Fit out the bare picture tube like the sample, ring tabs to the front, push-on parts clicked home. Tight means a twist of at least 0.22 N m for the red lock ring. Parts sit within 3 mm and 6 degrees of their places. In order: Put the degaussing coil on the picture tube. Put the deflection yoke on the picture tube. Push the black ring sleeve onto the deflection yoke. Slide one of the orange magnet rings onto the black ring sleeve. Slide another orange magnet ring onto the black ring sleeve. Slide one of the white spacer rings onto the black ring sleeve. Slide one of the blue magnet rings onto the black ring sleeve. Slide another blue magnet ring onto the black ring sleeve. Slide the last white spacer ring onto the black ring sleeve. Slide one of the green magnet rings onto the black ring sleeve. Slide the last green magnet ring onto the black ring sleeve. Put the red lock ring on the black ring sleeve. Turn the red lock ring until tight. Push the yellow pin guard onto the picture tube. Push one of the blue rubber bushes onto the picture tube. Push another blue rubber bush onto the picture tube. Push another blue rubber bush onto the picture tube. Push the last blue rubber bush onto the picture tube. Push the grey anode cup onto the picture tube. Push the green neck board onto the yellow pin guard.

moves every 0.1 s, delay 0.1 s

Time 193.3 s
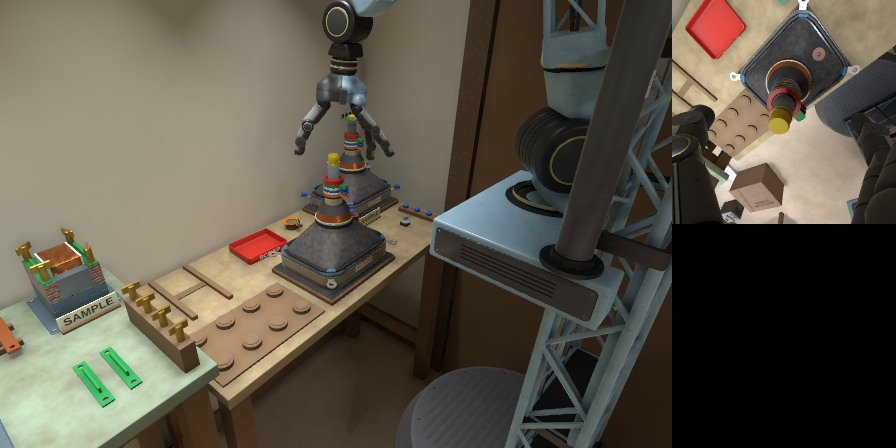C528 R501578496489599500599511505145t500414676i530625657m500583678r470624657e585439447

R522507530499485499500t500509500m500490500
R524512530499483499500t500507499m500489499
R525517528500483498500t500506499m500489499
R527520526500483498500t500506499m500489500
R527521524500483498500t500507499m500490500
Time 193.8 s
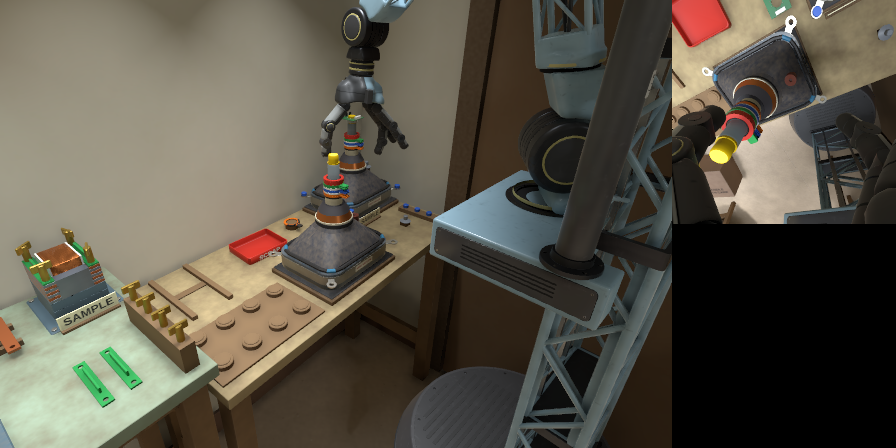C528 R514584511492600495594509534117t500426676i530625657m500566678r470624657e582440451

R527522524500483498500t500508500m500489500
R527523523500483498500t500509500m500488500
R527524522500483498500t500509500m500488500
R527524522500483498500t500509500m500488495
R527524522501483498500t500509500m500488490
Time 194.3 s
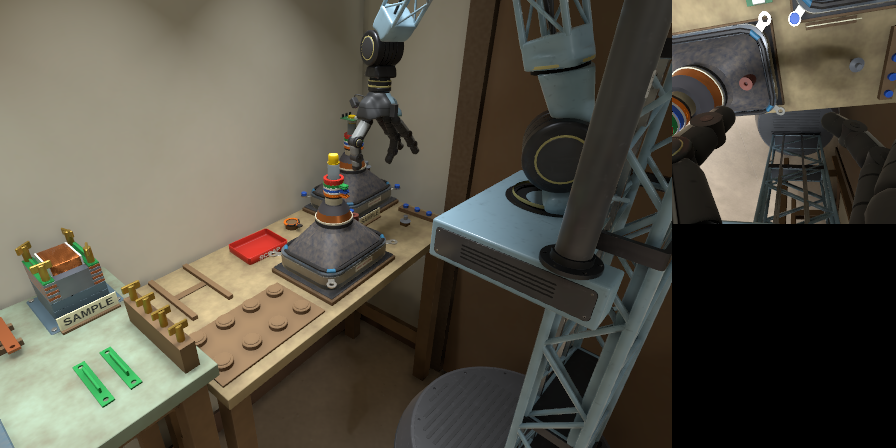C528 R529596524497600493578507563090t500437676i530625657m500550678r470624657e574443460

R527524522501483498500t500509500m500489486
R528524521501483498500t500510500m500490487
R528525521501483498500t500510499m500490491
R527526522501484498500t500510494m500490496
R527526521501484499500t500511489m500491499
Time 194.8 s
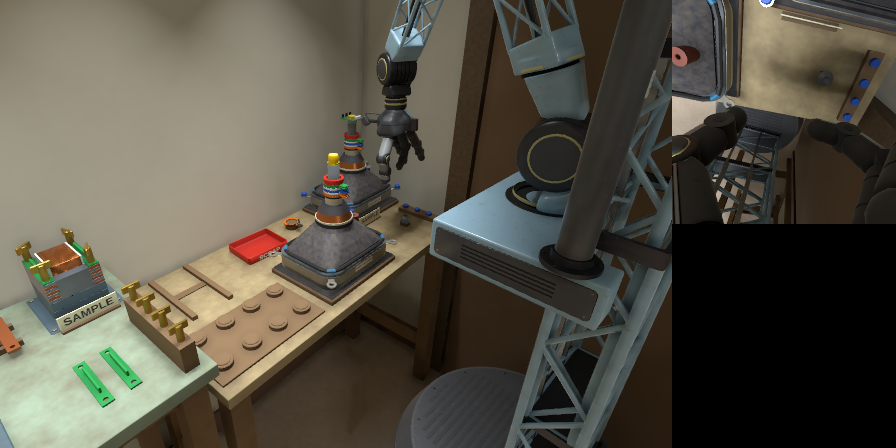C528 R544610535503600493554504584059t500449675i530625657m500532661r470624657e567448473

R528526521501483499500t500511485m500495500
R528526521501483498500t500510487m500496500
R527526521502483498500t500510492
R527527520502483499500t500508496
R529527520501483499500t500507499
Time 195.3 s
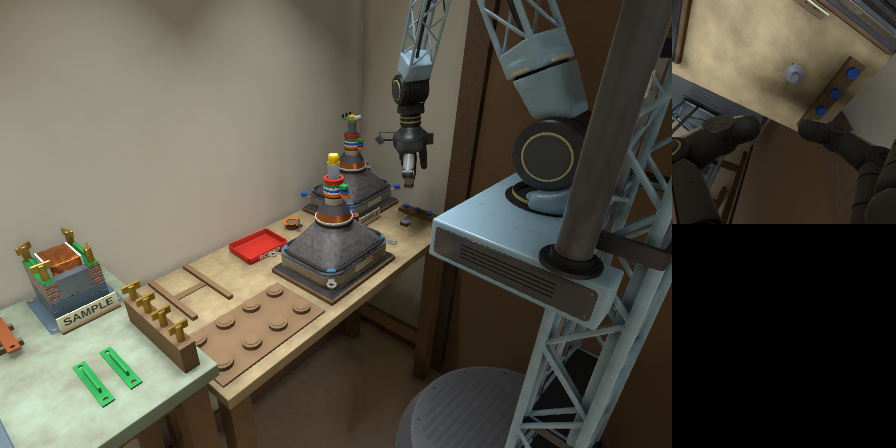C528 R559625547507600497524502597034t500466658i530625657m500524660r470625657e564455490

R528528521501483499500t500506500
R527528521502484500500t500502501
R526529519501485500500t500503499i500499501m500495498r500498502
R523530516501486500500t500501500i500499500m500499500r500500501
R514528511501490500500m500499500
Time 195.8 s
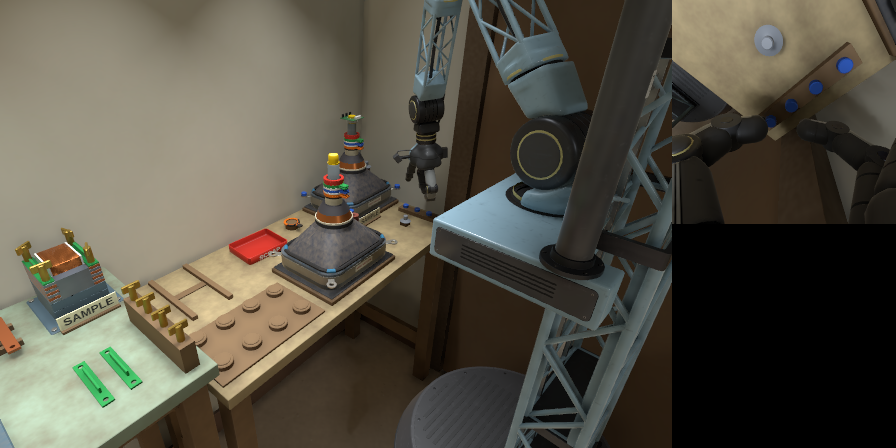C528 R574640557509600500493501600026t500473657i530624657m500522659r470624657e568464509

R507522505t500502501i500501499m500502501
R502512502501499500500i500505496
Ri500505496
Rt500501500
R500500499500500500500
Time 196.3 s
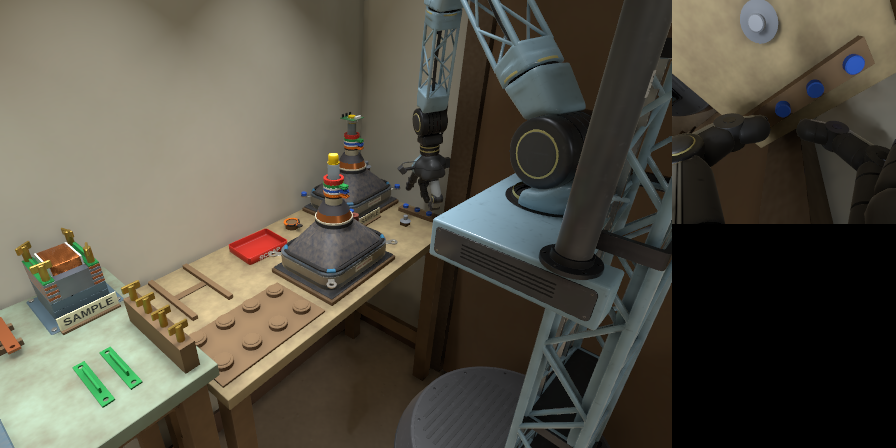C528 R577648560509600501486500599025t500475658i530625657m500523660r470624657e570471518

R500501500
R501507500
R501514500
R501516500
R501513500
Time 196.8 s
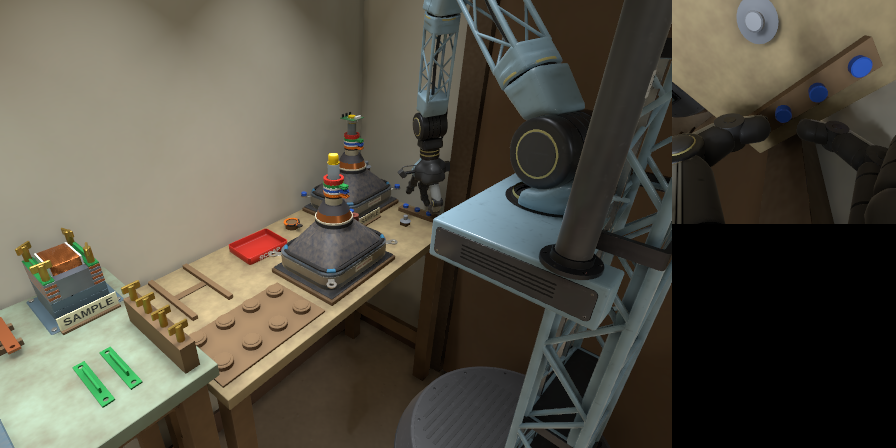C528 R578652560509600501486500599025t500475658i530623658m500523660r470624657e570473521

R500507499
R500503500
R500500500
hold
Rt500502500m500498500
Rt500505500m500495500
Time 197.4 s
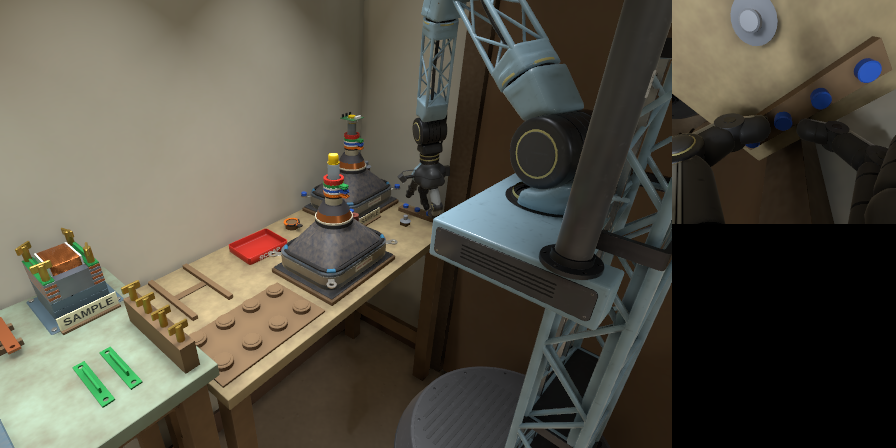C528 R578655560509600501486500599025t500475658i530623658m500523660r470624657e569476523

hold
Rt500504500m500495500
Rt500504500m500495500
Rm500495500
Rt500504500m500495500
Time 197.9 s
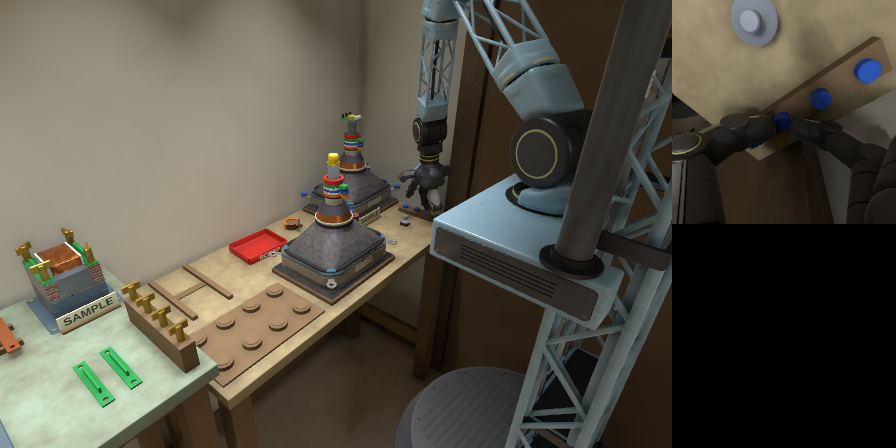C528 R578655560509600501486500599011t500481659i530623658m500515660r470624657e569476523

Rt500499499m500499499
Rt500502498i500500499m500495497r500498501
Rt500505496i500496503m500491494r500495505
Rt500507496i500492506m500489494r500493506
R500498500i500492506r500492506
R500495500t500508496i500495504m500488494r500492506
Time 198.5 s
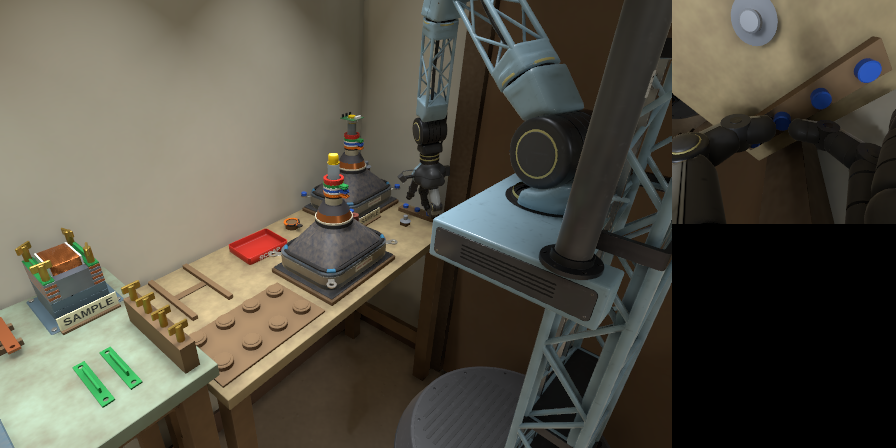C528 R578655560509600501486500599011t500480658i530616665m500515660r470620661e569476523

R500489499i500498501r500492506
R500483497500499500500r500492505
R500478490500496500500i500499500r500492505
R499476483500493500500i500495503r500492505
R490476477500489500500i500493504r500492505
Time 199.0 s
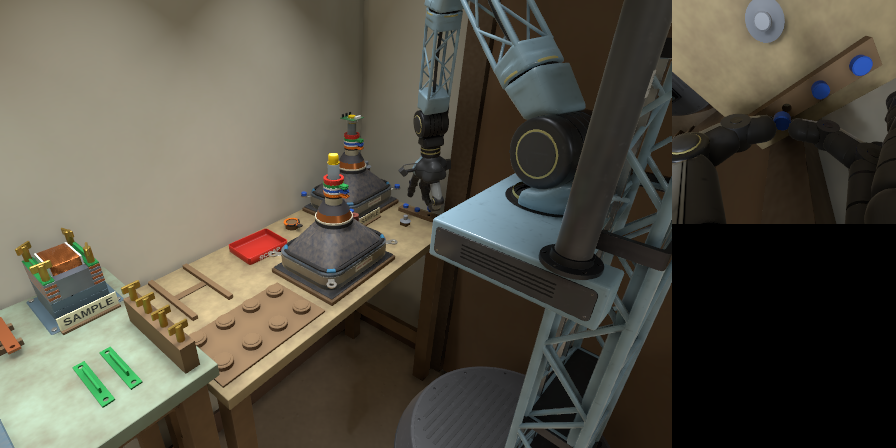C528 R578648558509600502484500599011t500480659i530608670m500514660r470608670e571470518

R478478474500486500500i500493504r500492504
R466480475499483500500
R460481477499481500500i500496502
R456482479499481500500r500496502
R455483480500481500500
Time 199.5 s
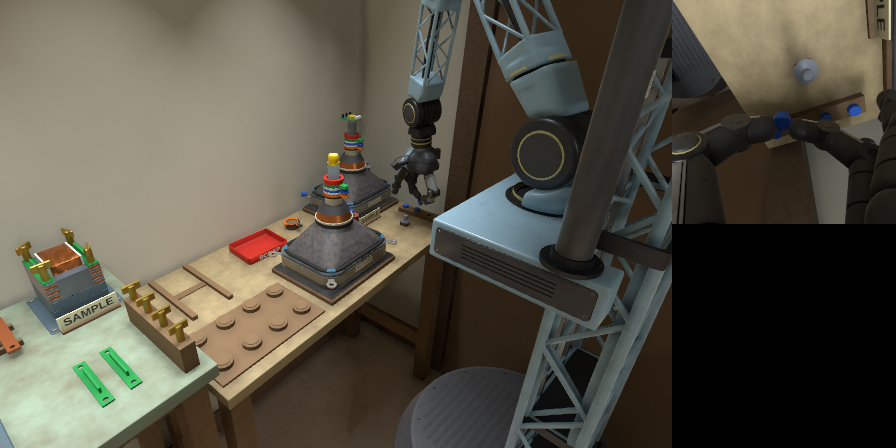C528 R564636545508600504457500590011t500480659i530601674m500514660r470598675e568460501

R455485481500481500500i500497501r500497501
R454487483500482500500
R453490486499482500500
R451493488499481500500i500498501
R450497491500481500500
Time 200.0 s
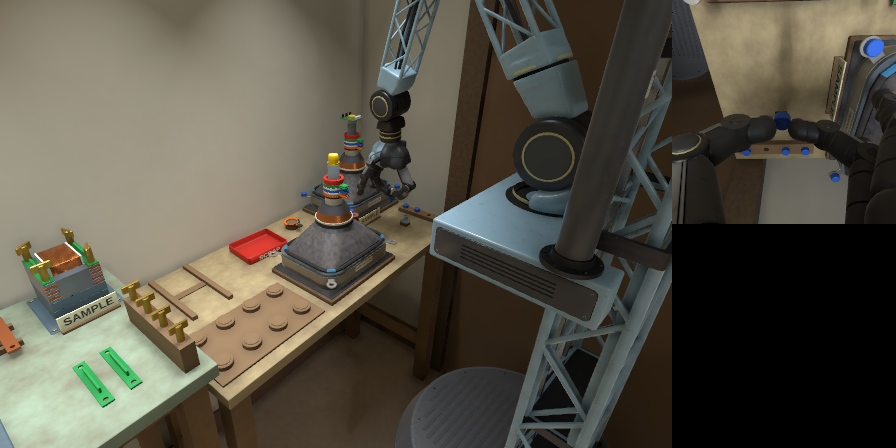C528 R536628535506600507426500567011t500480659i530596676m500514660r470594676e559456487

R448500494500481501500
R447503497500481501500
R448507499500482500500
R454511499500485500500
R465515500500488501500
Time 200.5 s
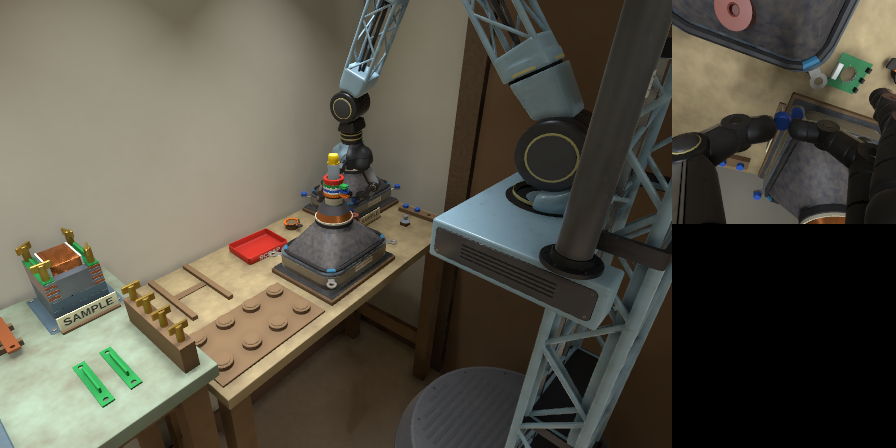C528 R511629533504600508408501540011t500480659i530595676m500514660r470594676e550460487

R481518501499493501500
R493519501
R499513501500500501500
hold
R501499500
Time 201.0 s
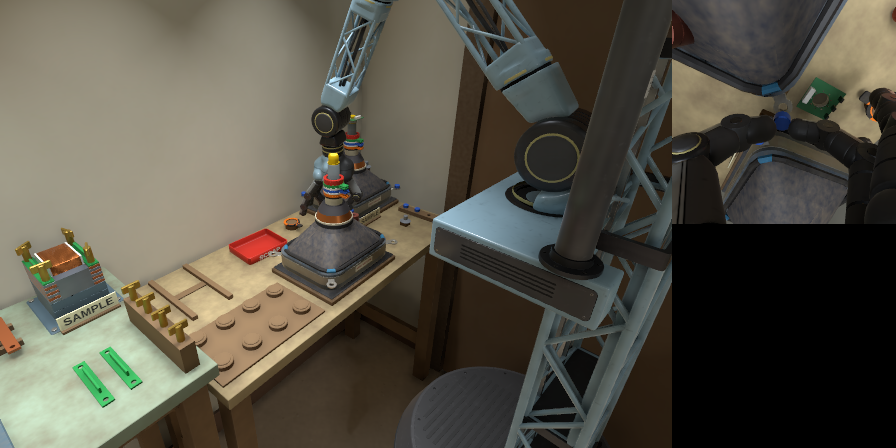C528 R500638534503600508404501530011t500480659i530595676m500514660r470594676e542468492

hold
R500501500t500510494i500501499m500486493r500501500
R500504500t500514491i500502499m500479487r500502499
R500509500t500515490i500501499m500478486
R500510500t500516490m500477486r500499500
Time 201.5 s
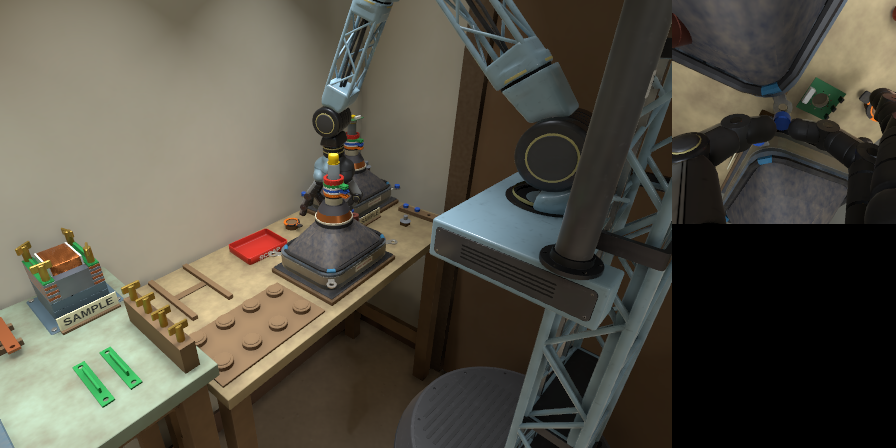C528 R500638534503600508404500530011t500480659i530596676m500514660r470595676e542468492

R500509500i500499500
R501508500
R500509500i500499501
R500510500
R500511500
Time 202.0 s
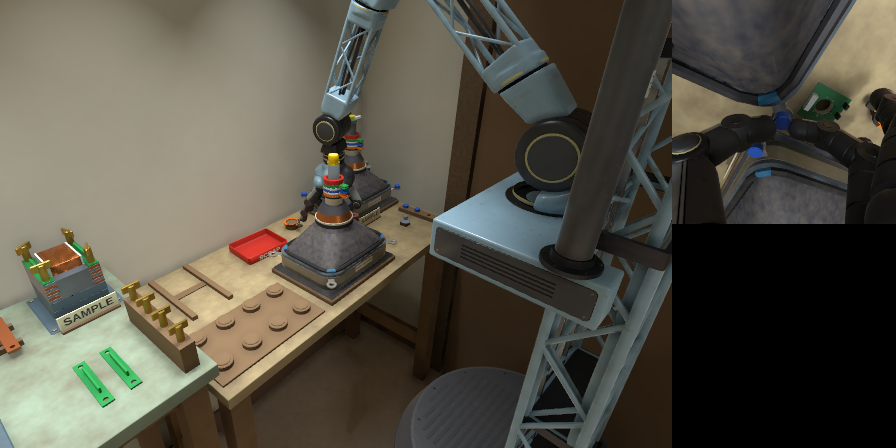C528 R500643534503600508405500530011t500480658i530595676m500514660r470594676e539471494

R500514500
R500518500500500500500
hold
hold
R500509500
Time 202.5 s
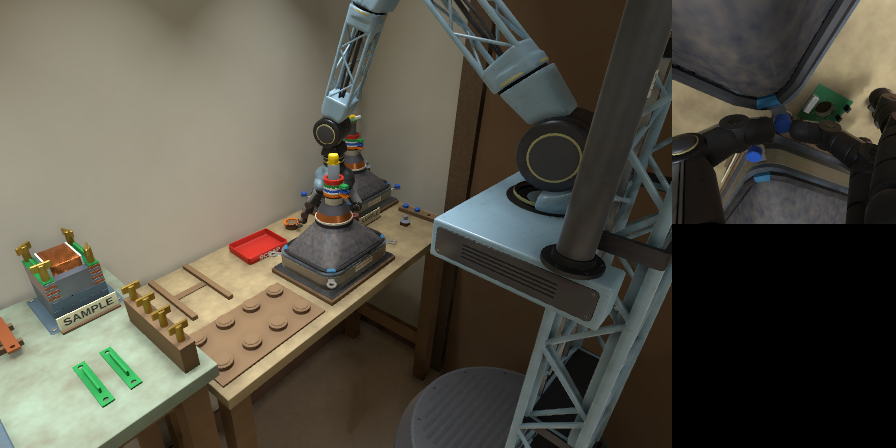C528 R500645534502600509404500529012t500480656i530595676m500515658r470594676e537472495

R500502500
R500498500
R500495500
R500495500m500476485
hold
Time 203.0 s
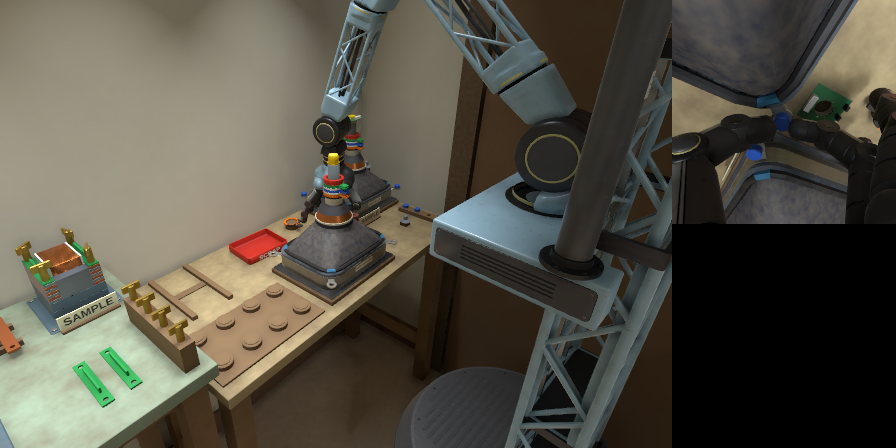C528 R500644534503600508404500530011t500480658i530595676m500514661r470594676e539472494

R500496500
hold
Rt500512493m500481488
R500498500t500504498m500493497
R500499500t500499500m500501500
R500500500
Rt500499500m500502500
Rt500498500m500502500
R501498500t500496500i500502499m500504500r500502499
R502489500t500494499i500512493m500507499r500512494
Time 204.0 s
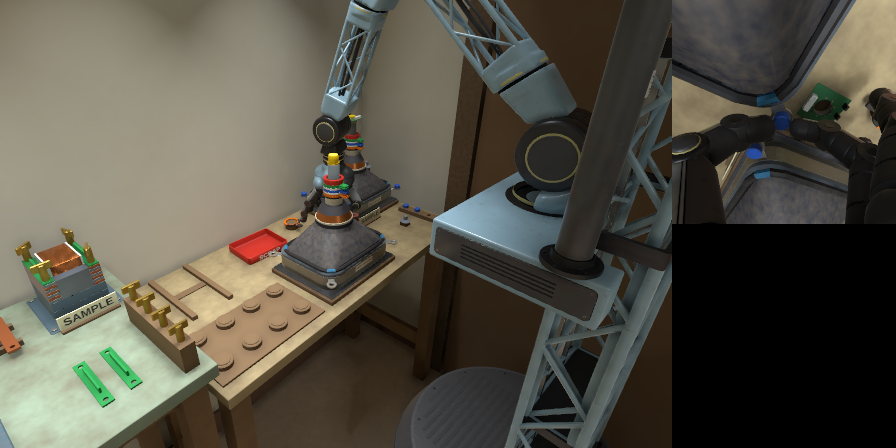C528 R500643534503600508404500530013t500479659i530595676m500516661r470594676e539471494

R504479500i500518490m500507499r500520489
R513478500500502500500t500498499i500520488
R525484500500503500500i500518488r500515490
R537488501500504500500i500512490r500512491
R547490502500506500500i500508493r500510492
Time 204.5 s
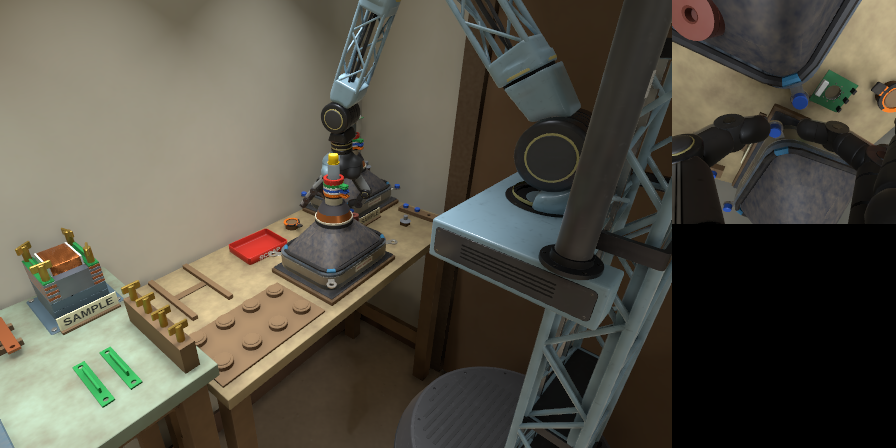C528 R508635534502600509405499532025t500475658i530619662m500523660r470616664e546465491

R552492502499507500500
R552494503499507499500i500505496
R552497506500507499500
R551500508500507499500
R551503511500507499500
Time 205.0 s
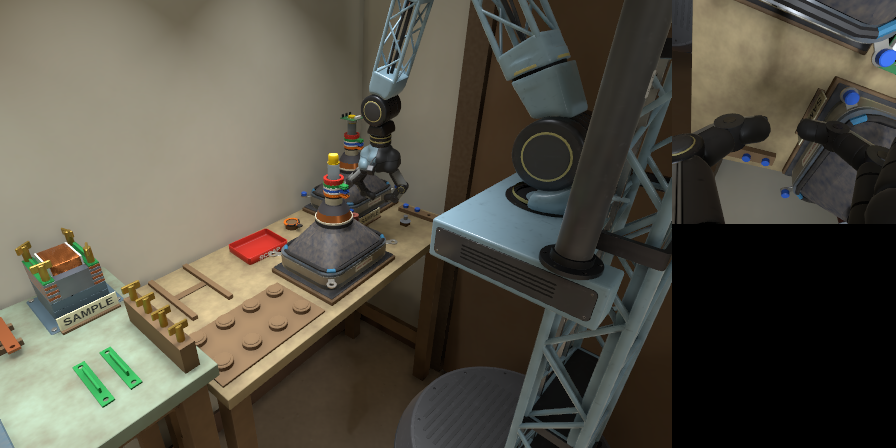C528 R536631535503600508410499544025t500475658i530624658m500523660r470624657e560457491

R550505513500507500500
R550508515500508500500
R549510517500508499500
R547513518500508499500
R546514518500508499500
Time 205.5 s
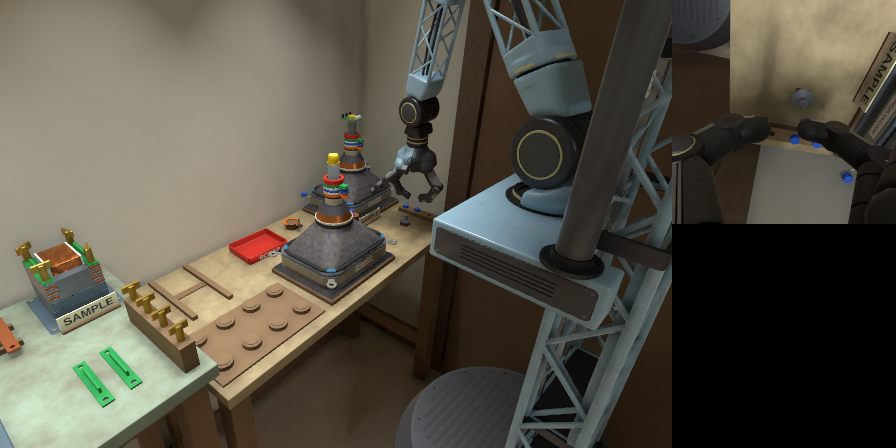C528 R563635543505600507417500556025t500475658i530625657m500523660r470624657e572457500

R544514519500508500500
R540514517500507500500
R531515513500505500500
R520515509501503499500
R510515505501502499500
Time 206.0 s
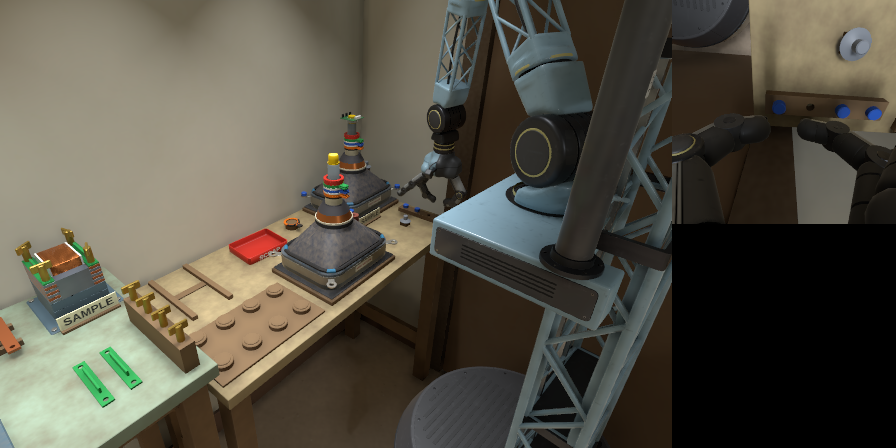C528 R585644552505600506425500566025t500475658i530625657m500523660r470624657e584464515

R504516502
R501516501
R500517500
R500515499
R500513499
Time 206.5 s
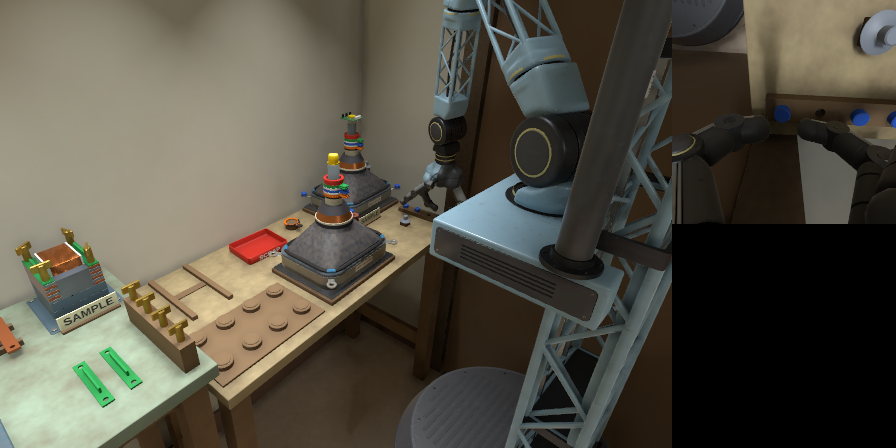C528 R586653552506600507426500567025t500475658i530625657m500523660r470624657e580471523

R500508500
hold
hold
hold
Rt500502500m500498500
Rt500505500m500494500
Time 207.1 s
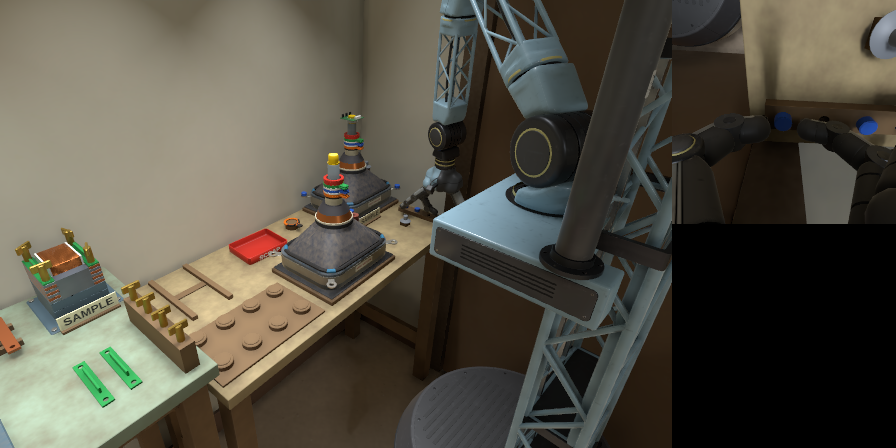C528 R586655552506600507426500567025t500475658i530625657m500523660r470624657e579473524

hold
Rt500504500m500494500
Rt500503500m500494500
Rt500503500m500494500
Rt500504500m500494500
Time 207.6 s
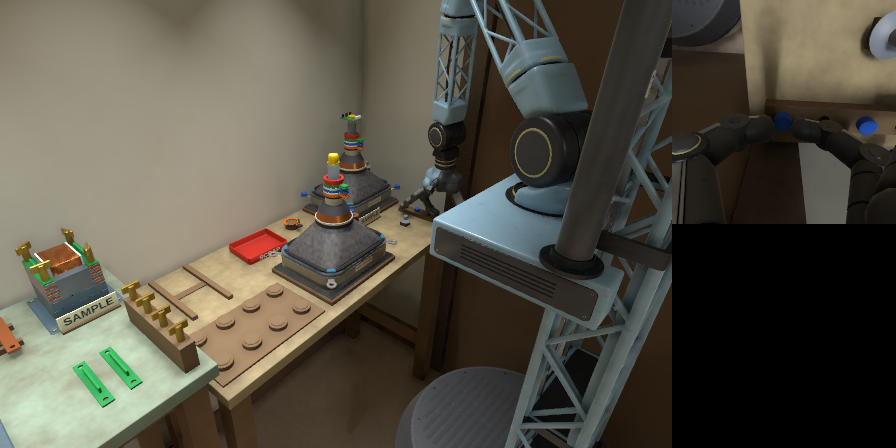C528 R586655552506600507426500567012t500480658i530625657m500515661r470624657e579473524

Rt500499499m500499499
Rt500502498i500498502m500495497r500498502
Rt500505496i500494505m500491494r500494505
Rt500507496i500493506m500488493r500493506
R500498500i500492506r500492506
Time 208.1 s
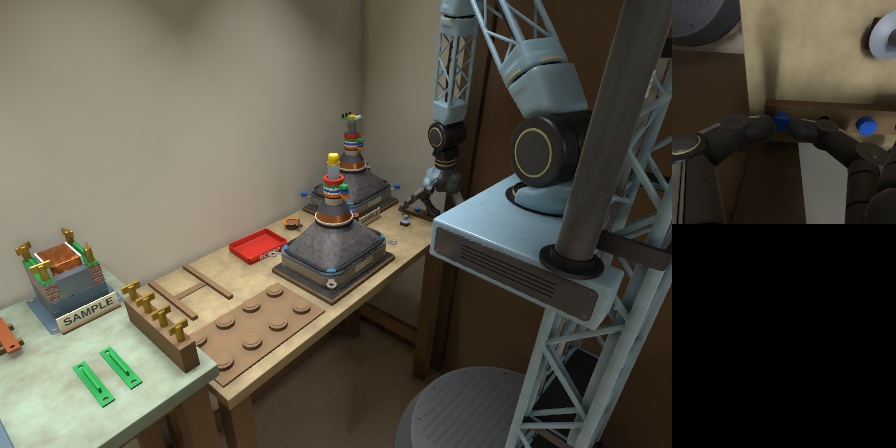C528 R586655552506600507426500567011t500480658i530623658m500514661r470622659e579473524

R500495500t500508496i500492506m500487493r500492506
R500489499i500492506r500492506
R498483498i500492505r500492505
R492481491500502500500i500492505r500492505
R485481483500504500500i500492505r500492505
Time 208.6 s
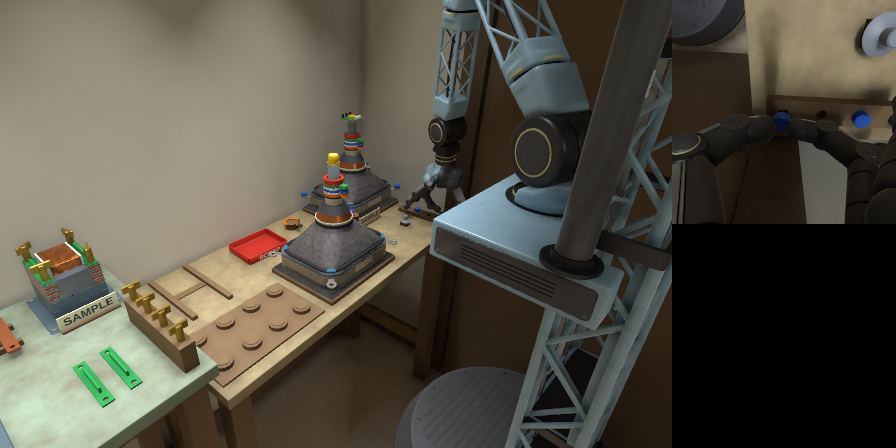C528 R585650551506600507426500567010t500480659i530610669m500513660r470609669e580467518

R476482473500506500500i500492505r500492505
R470484466499508500500i500492505r500492505
R466486462499509500500
R465486461500510500500e478486465
R465486459500510500500e483487465
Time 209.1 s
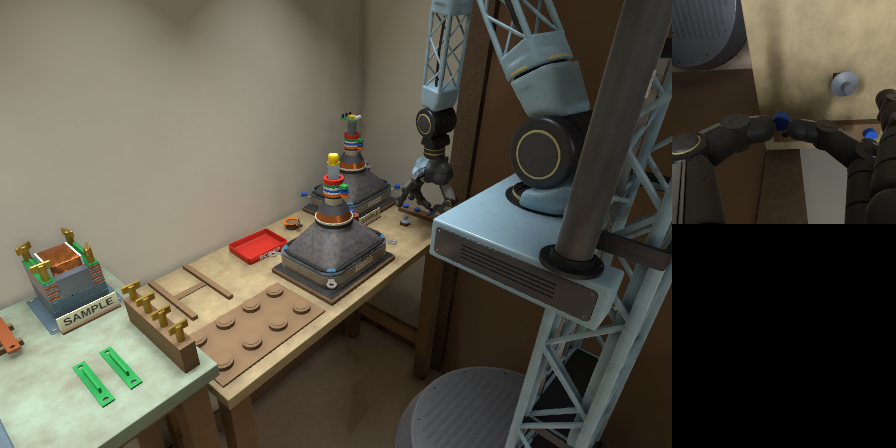C528 R572642537506600506435500576010t500480659i530600675m500513660r470599675e571461504

R465487459499509500500e487488467
R465489461499509500500e491490470
R466490462500509500500e492491472
R466490462500509500500
R467490461499509500500
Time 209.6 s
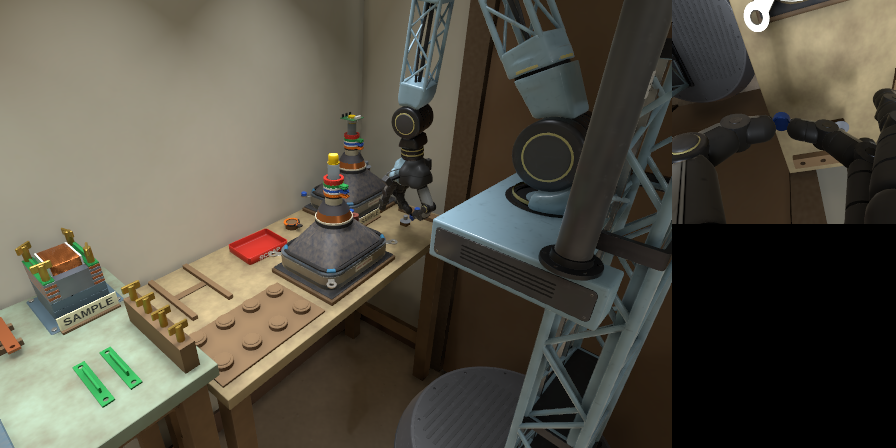C528 R552635516508600505449499586010t500480659i530598675m500513660r470598676e562454486

R472495465499508500500
R479502473499507500500
R487511484
R495517494
R500513499500500501500
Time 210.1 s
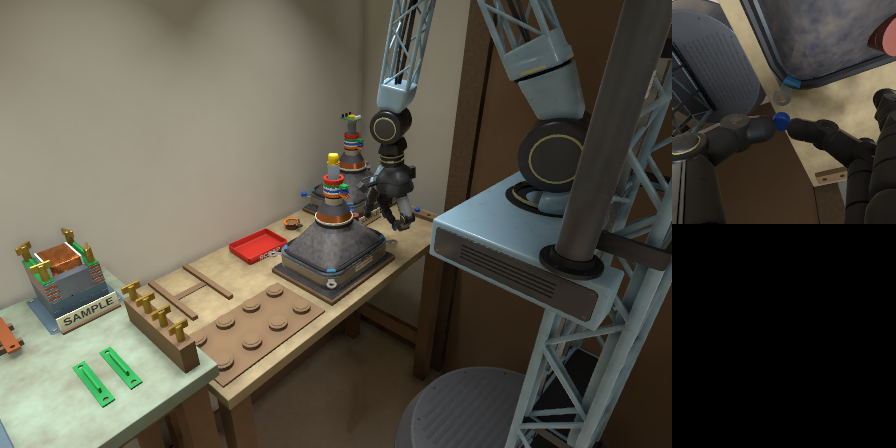C528 R539635499509600504461500592010t500480659i530598675m500513660r470598676e551455475

hold
hold
hold
R500506502
R500512503t500512493i500501499m500482490r500502499
